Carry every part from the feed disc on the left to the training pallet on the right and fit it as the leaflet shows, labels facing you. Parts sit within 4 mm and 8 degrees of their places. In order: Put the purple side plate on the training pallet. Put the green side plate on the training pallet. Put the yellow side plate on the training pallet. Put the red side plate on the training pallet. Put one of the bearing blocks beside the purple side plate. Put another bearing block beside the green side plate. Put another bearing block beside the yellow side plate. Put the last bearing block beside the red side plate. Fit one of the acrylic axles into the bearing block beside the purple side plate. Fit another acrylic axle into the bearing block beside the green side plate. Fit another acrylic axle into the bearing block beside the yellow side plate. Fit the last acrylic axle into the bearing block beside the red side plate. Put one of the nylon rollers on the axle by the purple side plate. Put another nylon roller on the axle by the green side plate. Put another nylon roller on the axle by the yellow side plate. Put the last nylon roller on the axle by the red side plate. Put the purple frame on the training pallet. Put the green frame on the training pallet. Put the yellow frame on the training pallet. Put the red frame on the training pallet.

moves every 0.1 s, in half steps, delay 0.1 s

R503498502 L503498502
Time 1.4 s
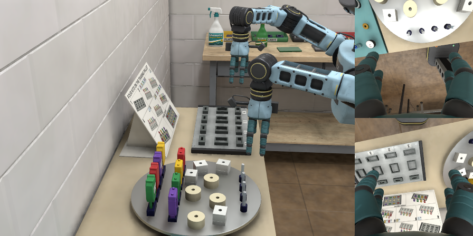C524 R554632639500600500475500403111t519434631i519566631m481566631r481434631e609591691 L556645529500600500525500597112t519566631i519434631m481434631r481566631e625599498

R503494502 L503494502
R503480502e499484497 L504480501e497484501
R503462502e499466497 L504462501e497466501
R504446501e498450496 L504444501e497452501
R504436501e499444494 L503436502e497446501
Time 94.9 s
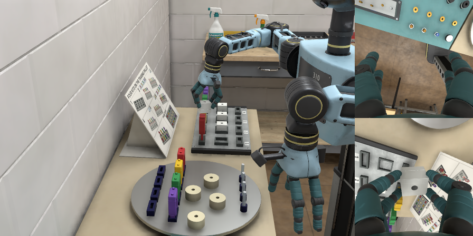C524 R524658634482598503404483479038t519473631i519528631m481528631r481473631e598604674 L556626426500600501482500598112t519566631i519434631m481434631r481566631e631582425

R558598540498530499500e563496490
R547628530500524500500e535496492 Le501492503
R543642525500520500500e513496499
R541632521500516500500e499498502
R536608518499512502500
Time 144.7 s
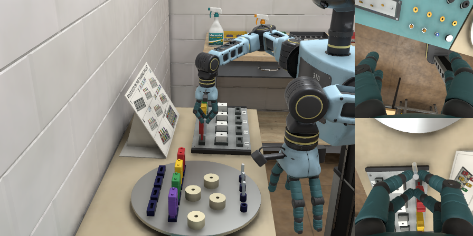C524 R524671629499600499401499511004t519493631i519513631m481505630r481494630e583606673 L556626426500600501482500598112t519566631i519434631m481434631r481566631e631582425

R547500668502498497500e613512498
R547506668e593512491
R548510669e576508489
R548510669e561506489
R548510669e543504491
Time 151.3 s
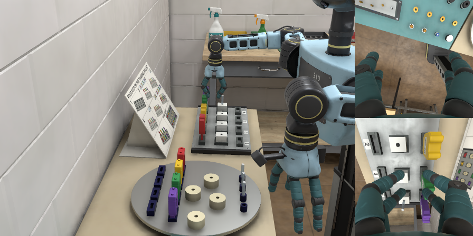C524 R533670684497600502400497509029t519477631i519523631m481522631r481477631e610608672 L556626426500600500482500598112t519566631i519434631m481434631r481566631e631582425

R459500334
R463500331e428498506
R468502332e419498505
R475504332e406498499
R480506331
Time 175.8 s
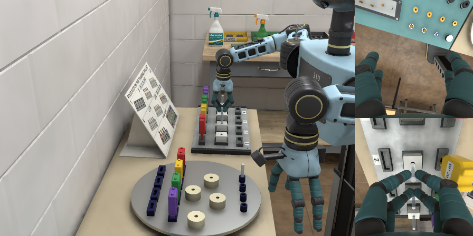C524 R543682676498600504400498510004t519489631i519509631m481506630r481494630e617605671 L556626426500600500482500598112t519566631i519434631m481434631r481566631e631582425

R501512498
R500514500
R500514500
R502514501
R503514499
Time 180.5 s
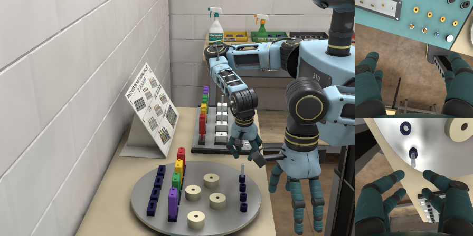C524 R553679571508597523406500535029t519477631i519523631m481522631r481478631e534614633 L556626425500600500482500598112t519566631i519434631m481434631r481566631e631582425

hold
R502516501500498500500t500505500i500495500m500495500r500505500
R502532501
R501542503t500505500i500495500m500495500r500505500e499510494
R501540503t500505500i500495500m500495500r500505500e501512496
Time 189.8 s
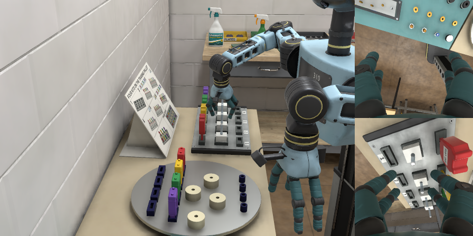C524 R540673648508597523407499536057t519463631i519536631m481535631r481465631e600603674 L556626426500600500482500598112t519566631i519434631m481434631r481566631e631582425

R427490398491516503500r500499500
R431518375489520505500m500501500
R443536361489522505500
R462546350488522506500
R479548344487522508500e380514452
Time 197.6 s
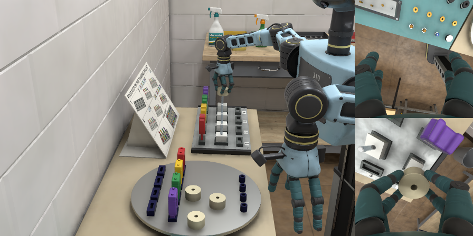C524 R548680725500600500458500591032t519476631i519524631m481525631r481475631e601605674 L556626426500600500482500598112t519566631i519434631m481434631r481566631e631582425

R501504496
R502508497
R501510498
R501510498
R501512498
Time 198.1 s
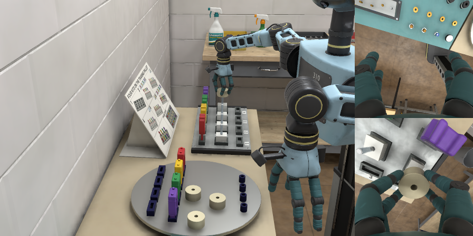C524 R548681725500600500459500591032t519476631i519524631m481525631r481475631e601605674 L556626426500600500482500598112t519566631i519434631m481434631r481566631e631582425

R503512499i501482494m501480493r501520493
R503512499e498508499
R503510499e501508498
R501510498
R501512498
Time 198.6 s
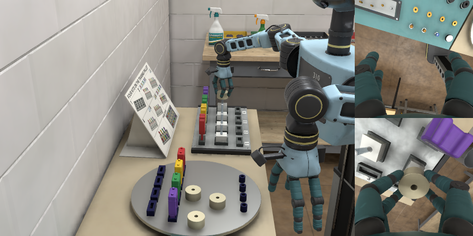C524 R548684725500600500459500591032t519476631i519524631m481525631r481475631e600606674 L555626426500600500482500598112t519566631i519434631m481434631r481566631e631582425

R501512498
R501512498
R503510499
R503510499
R501510498
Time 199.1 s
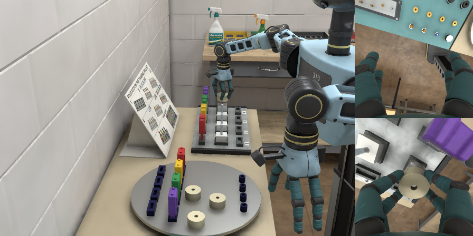C524 R548687725500600500459500591032t519476631i519524631m481525631r481475631e599607674 L555626426500600500482500598112t519566631i519434631m481434631r481566631e631582425

R501512498
R501512498
R503512499
R503512499
R503510499
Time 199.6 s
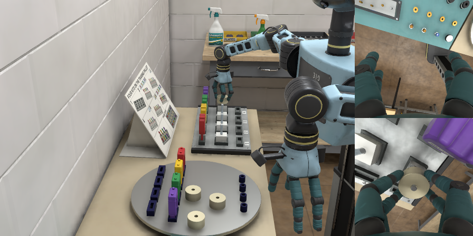C524 R548690725500600500459500591032t519476631i519524631m481525631r481475631e598607674 L555626426500600500482500598112t519566631i519434631m481434631r481566631e631582425

R501510498
R501510498i501482494m501480493r501519493
Ri501482494m501480493r501519493
R503502499i501482494m501480493r501519493
R503500499i501482494m501480493r501519493
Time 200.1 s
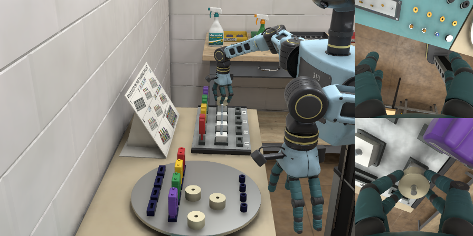C524 R548692725500600500459500591032t519476631i519524631m481525631r481475631e596608674 L555626426500600500482500598112t519566631i519434631m481434631r481566631e631582425

Ri501482494m501480493r501519494
Ri501482494m501480493r501519494
Ri501482494m501480493r501519494
Rt500506499i501491498m501490498r501510498
Rt500501500i500501500m500501500r500500499
R501496498t500498500i500502500m500502500r500498500
Rt500496500i500504500m500504500r500496500
R501488498t500489500i500510500m500509500r500490500
R503470499t500487500i500512500m500513500r500487500
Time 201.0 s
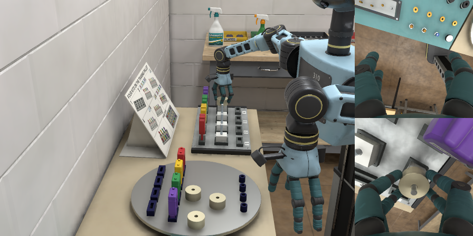C524 R548692725500600500459500591039t519473631i519528631m481529631r481472631e596608674 L555626426500600500482500598112t519566631i519434631m481434631r481566631e631582425

R502440497t500491500i500509500m500509500r500492500
R501408496m500504500
R493394478500498500500
R480402452
R462424418500496500500
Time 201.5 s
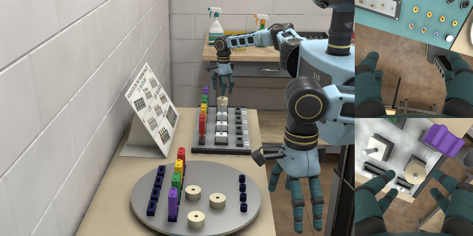C524 R547677723500600500458500591060t519462631i519538631m481538631r481462631e602605674 L556626426500600500482500598112t519566631i519434631m481434631r481566631e631582425

R449450384500494500500e532494496
R438470360500492500500e519498496
R437486348497492501500e508500498
R439496342497492501500e494500501
R444500338497490501500e483502503
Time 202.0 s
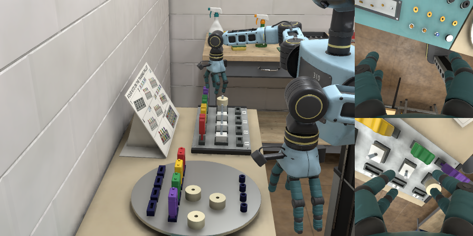C524 R536668698500600501454499589060t519462631i519538631m481538631r481462631e608603673 L556626426500600500482500598112t519566631i519434631m481434631r481566631e631582425

R448502336497490501500
R451502335497490501500
R456502334497492501500
R460504332497492501500
R465504332497492501500
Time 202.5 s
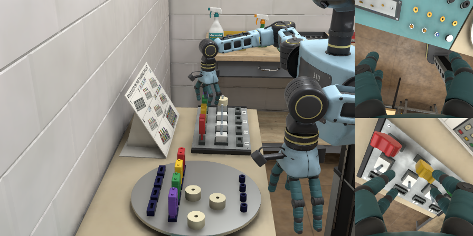C524 R526669664499600501449498586060t519462631i519538631m481538631r481462631e602603674 L555626426500600500482500598112t519566631i519434631m481434631r481566631e631582425

R470504331497490501500
R475506332496490499500
R480512331496490499500
R483520331497492501500
R488528331497492501500
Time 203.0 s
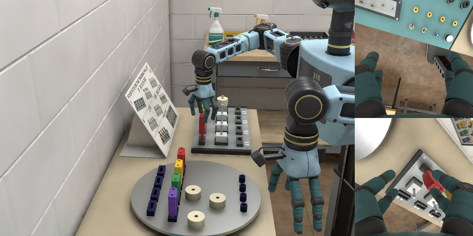C524 R520671629500600501443499582060t519462631i519538631m481538631r481462631e584604673 L555626426500600500482500598112t519566631i519434631m481434631r481566631e631582425

R492534332497492501500e369518451
R496534332497490501500
R501534333499490502500
R506534332499490502500
R511536333497492501500
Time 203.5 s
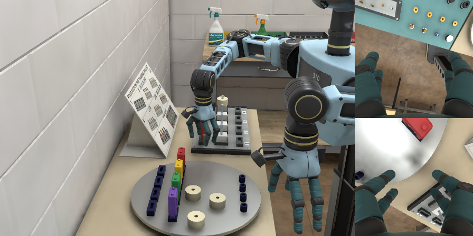C524 R519678594500600501438499579060t519462631i519538631m481538631r481462631e557608661 L555626426500600500482500598112t519566631i519434631m481434631r481566631e631582425

R514536332497492501500
R518536333497492501500e407532368
R523534333497492501500e421532358
R526534336497492501500e437532355
R528534340497492501500e454534352
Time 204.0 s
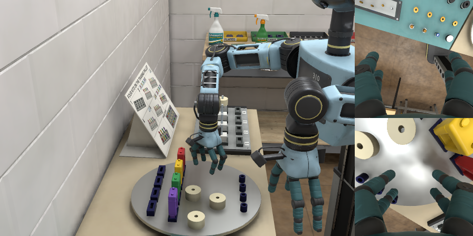C524 R522685559500600501434499575060t519462631i519538631m481538631r481462631e536615636 L555626425500600500482500598112t519566631i519434631m481434631r481566631e631582425

R528530357497492501500e469526365
R528524386496492502500e484522389
R522516423
R514508459
hold
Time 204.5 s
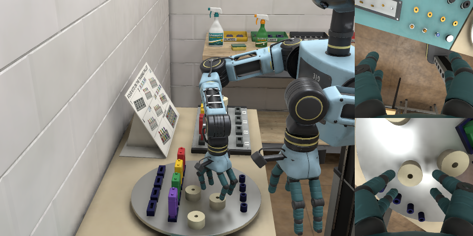C524 R527691534500600501430500572060t519462631i519538631m481538631r481462631e530620610 L555626425500600500482500598112t519566631i519434631m481434631r481566631e631582425

hold
R502500501500500500500
hold
hold
R502514501500498500500t499505500i500495500m500495500r500505500
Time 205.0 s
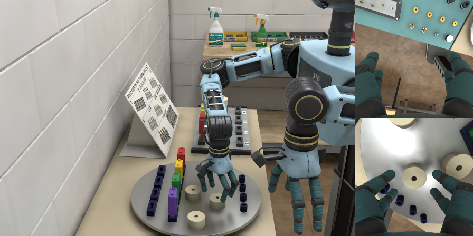C524 R528691533500600500430500571060t519462631i519538631m481538631r481462631e530621608 L555626425500600500482500598112t519566631i519434631m481434631r481566631e631582425

R502526504
R502536504t500505500i500495500m500495500r500505500
R502536504t500505500i500495500m500495500r500505500
R503528502t500505500i500495500m500495500r500505500
R503520502t500505500i500495500m500495500r500505500
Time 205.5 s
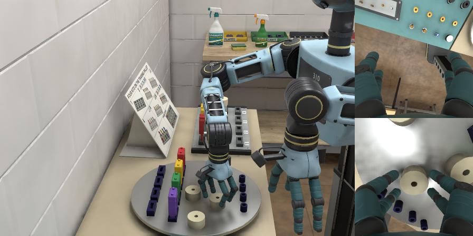C524 R528697533500600500429500571047t519469631i519532631m481532631r481468631e531623607 L555626425500600500482500598112t519566631i519434631m481434631r481566631e631582425

Rt500505500i500495500m500495500r500505500
R501504503t500505500i500495500m500494500r500505500
Rt500505500i500495500m500494500r500505500
Rt500499500i500495500m500499500r500501500
Rt500504499i500493499m500493498r500506499
Rt500510497i500486496m500485495r500514496
Rt500514496i500481494m500479493r500521494
hold
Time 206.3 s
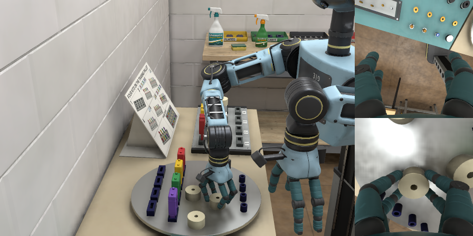C524 R528699533500600500429500571033t519475631i519525631m481525631r481474631e531625607 L555626425500600500482500598112t519566631i519434631m481434631r481566631e631582425

R502500504i500482494r500519494
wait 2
R501472503
R500446507
R498426518
R496424538e494462540
R487436576500504500500e502462574
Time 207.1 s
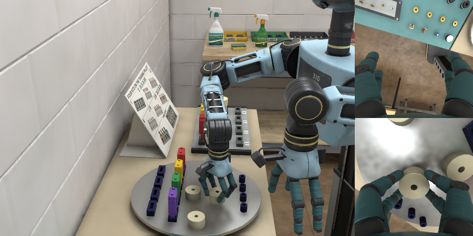C524 R527692534500600500429500571032t519476630i519525631m481525631r481475631e530622609 L555626425500600501482500598112t519566631i519434631m481434631r481566631e631582425

R482452611500506500500e514462607
R480462642500508500500
R480466656501510498500
R484468661501510498500
R487470663501510498500
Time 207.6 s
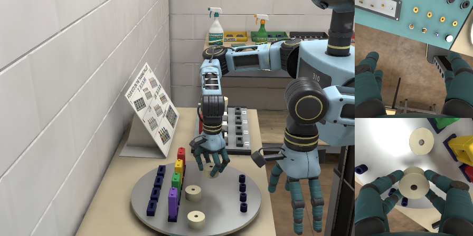C524 R523682556499600499432500574032t519476630i519525631m481525631r481475631e534615631 L555626425500600501482499598112t519566631i519434631m481434631r481566631e631582425

R493470665503510499500e592468624
R497470666503510499500
R503470665503510499500
R506470664501510498500
R510470665501510498500
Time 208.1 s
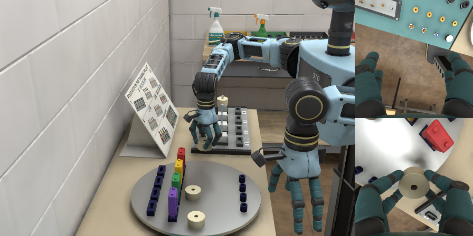C524 R520675590499600499438500579032t519476630i519525631m481525631r481475631e553609658 L555626425500600501482499598112t519566631i519434631m481434631r481566631e631582425

R516470664501510498500
R521470663503510499500
R526470663503510499500
R531476662503510499500
R536482663503510499500e617492513
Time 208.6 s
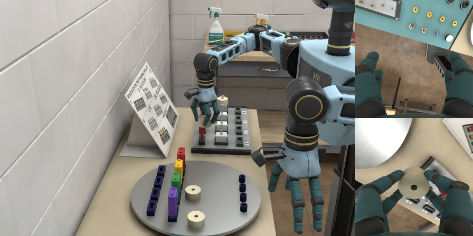C524 R522669624499600499444500583032t519476630i519525631m481525631r481475631e581604672 L555626426500600501482499598112t519566631i519434631m481434631r481566631e631582425

R540490664501510498500e609498504
R546496663501510498500
R550498661501510498500
R555502660503510499500
R558514656503510499500e563500490
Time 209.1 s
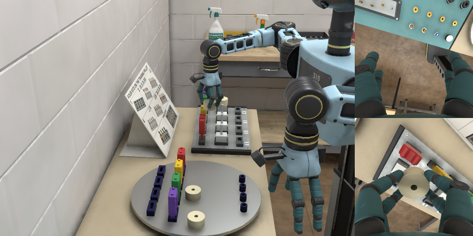C524 R529667657500600499450501587032t519476630i519525631m481525631r481475631e604603674 L555626426500600501482500598112t519566631i519434631m481434631r481566631e631582425

R563528652503510499500
R564542646503510499500
R564550636503510499500
R554550608
R542546577503506499500
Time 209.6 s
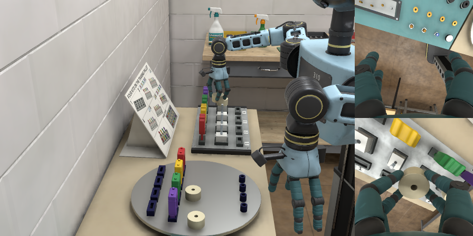C524 R540673689500600499456501590032t519476630i519525631m481525631r481475631e613603672 L556626426500600500482500598112t519566631i519434631m481434631r481566631e631582425

R525532544
hold
hold
hold
hold
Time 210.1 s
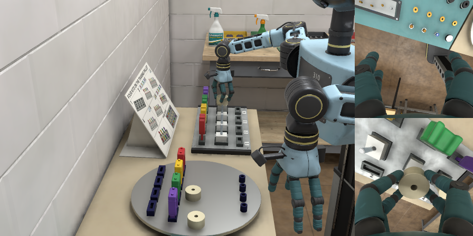C524 R545679699500600500459500591032t519476630i519525631m481525631r481475631e613603672 L556626426500600500482500598112t519566631i519434631m481434631r481566631e631582425

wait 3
R501498498
hold
hold
R501498498
hold
hold
R501500498
R502502497
R502506497i501481494m501481495r501519494
R502508497
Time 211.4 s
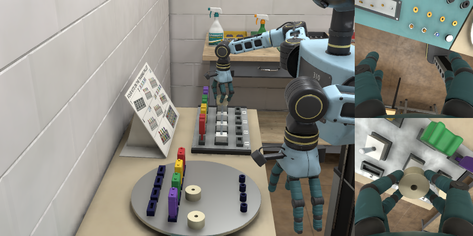C524 R545680699500600500459500591032t519476630i519525631m481525631r481475631e613603672 L556626426500600500482500598112t519566631i519434631m481434631r481566631e631582425

R503510499
R503512499
R503512499
R501512498
R501512498
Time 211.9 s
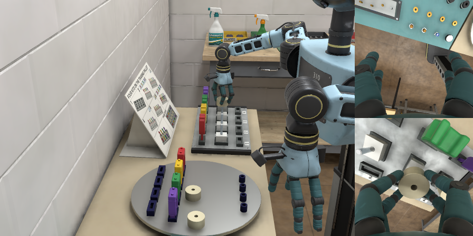C524 R545682699500600500459500591032t519476630i519524631m481525631r481475631e613603672 L556626426500600500482500598112t519566631i519434631m481434631r481566631e631582425

R503512499
R503512499
R500512500
R500512500
R501512498e499506502
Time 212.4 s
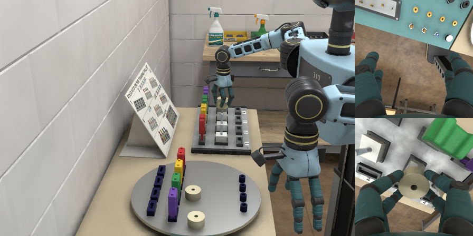C524 R545685699500600500459500591032t519476630i519524631m481525631r481475631e612603672 L556626426500600500482500598112t519566631i519434631m481434631r481566631e631582425

R503512499i501481493m501481494r501519493e499508497
R503510499
R502510501
R500512500
R501512498
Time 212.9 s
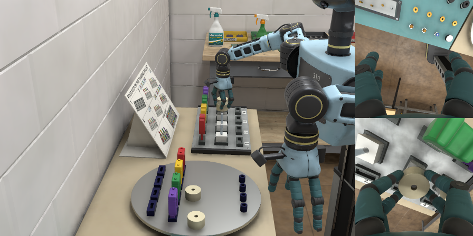C524 R545688699500600500459500591032t519476630i519524631m481525631r481475631e611605672 L556626426500600500482500598112t519566631i519434631m481434631r481566631e631582425

R501512498
R503512499
R503512499
R503512499
R501512498
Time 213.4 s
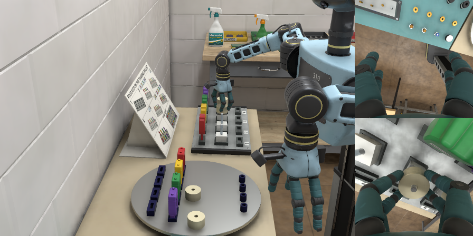C524 R545691699500600500459500591032t519476630i519524631m481525631r481475630e610605673 L556626426500600500482500598112t519566631i519434631m481434631r481566631e631582425

R501508498i501481494m501481494r501519494
Ri501481494m501481494r501519494
Ri501481494m501481494r501519494
Ri501481494m501481494r501519494
Ri501481494m501481494r501519494
Ri501481494m501481494r501519494
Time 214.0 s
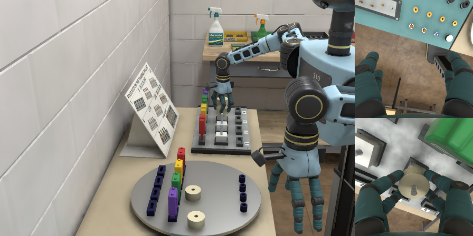C524 R545692698500600500459500591032t519476630i519524631m481525631r481475631e610605673 L556626426500600500482500598112t519566631i519434631m481434631r481566631e631582425

Rt500509498i501486496m501486496r501515496
Rt500503500i500495499m500495499r500505499
Rt500499500i500501500m500501500r500499500
Rt500497500i500503500m500503500r500497500
R502496501t500495500i500505500m500505500r500495500
R502480501t500487500i500513500m500513500r500487500
R500456500r500489500
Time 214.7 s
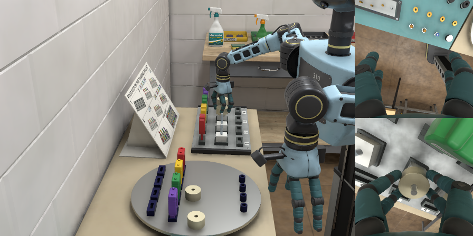C524 R545692699500600500459500591041t519471631i519529631m481529631r481471631e610605673 L556626426500600500482500598112t519566631i519434631m481434631r481566631e631582425

R499422497t500493500i500508500m500507500r500493500
R496396488i500503500e530490492
R484394467502498501500
R467406438
R448434403
